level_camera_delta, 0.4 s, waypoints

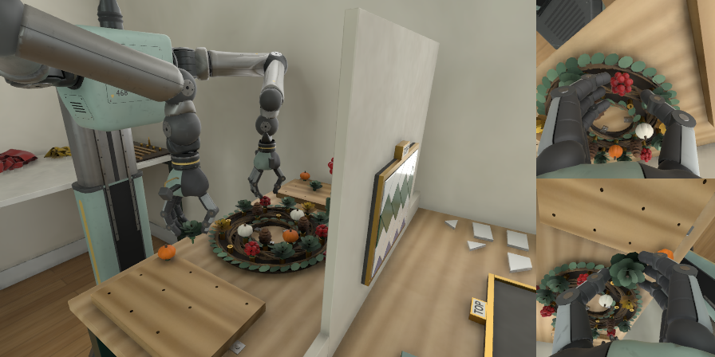R -179 346 620, 0 100 -1, -98 0 20, 48, tips 0 -31 144, 23 26 146, 0 35 147, -23 26 146. L -4 403 974, 0 100 -1, 95 1 32, 51, tips 0 31 144, 23 -30 146, 0 -38 147, -23 -31 146. Base. Camera 470, 0 34 94, 100 0 0

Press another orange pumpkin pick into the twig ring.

R556502574500500500485t500528490i500487497m500475494r500487497 L536462561500501500508t500507500i500493500m500499500r500495500 B500500500
